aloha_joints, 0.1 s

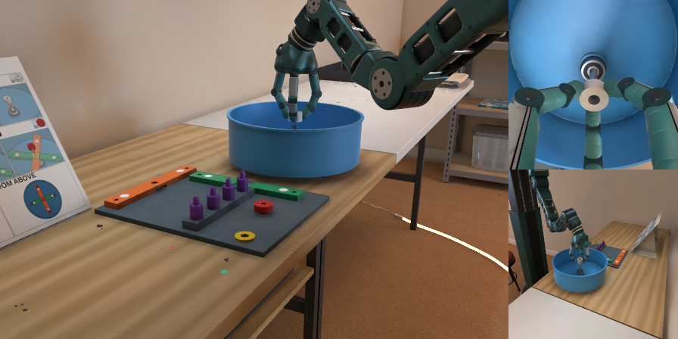R joints 32 42 82 14 -87 161, 568 -271 118, 0 -1 -100, -99 16 0, 25, tips 0 -20 152, 19 11 152, -17 10 152. Torso joints 624. Base. Camera 50 788 370, 48 -82 -31, -86 -51 1
[0.553, 0.736, 1.439, 0.244, -1.510, 2.817, 0.17, 0.000, -0.020, 0.152, 0.019, 0.011, 0.152, -0.017, 0.010, 0.152, 0.624, 0.000, 0.000, 0.000]

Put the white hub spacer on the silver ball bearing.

[0.551, 0.724, 1.424, 0.244, -1.483, 2.812, 0.07, 0.000, -0.010, 0.148, 0.006, 0.003, 0.146, -0.005, 0.002, 0.145, 0.624, 0.000, 0.000, 0.000]
